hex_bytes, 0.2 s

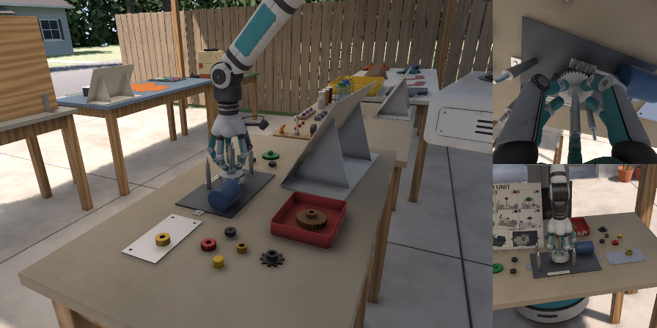R -55 362 912, 0 100 0, -89 0 -45, 40, tips 0 -28 146, 26 -8 146, 16 22 146, -17 23 146, -27 -9 146. Camera 438, -1 37 93, 100 3 0

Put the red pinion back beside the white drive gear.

8007FE639800800800BDA800800800800800800800800800800800800800800800
